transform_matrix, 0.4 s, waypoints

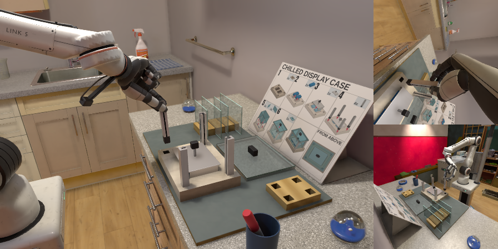R 524 54 1123, 68 -1 -74, 1 100 0, 13, tips 21 49 176, 34 83 178, 9 83 177, -15 61 79, -32 60 72. Base. Camera 333 -742 1430, 29 86 -42, 94 -35 -6
matrix: -0.735 0.012 0.678 0.524 0.008 1.000 -0.008 0.054 -0.678 0.000 -0.735 1.123; gripper: 0.013; thumb: 0.021 0.049 0.176; index: 0.034 0.083 0.178; middle: 0.009 0.083 0.177; ring: -0.015 0.061 0.079; little: -0.032 0.060 0.072
base: 0.000 0.000 0.000

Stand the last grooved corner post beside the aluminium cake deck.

matrix: -0.740 0.005 0.673 0.524 0.005 1.000 -0.001 0.055 -0.673 0.003 -0.740 1.093; gripper: 0.000; thumb: 0.025 0.081 0.163; index: 0.030 0.066 0.171; middle: 0.008 0.068 0.170; ring: -0.014 0.061 0.079; little: -0.031 0.060 0.072
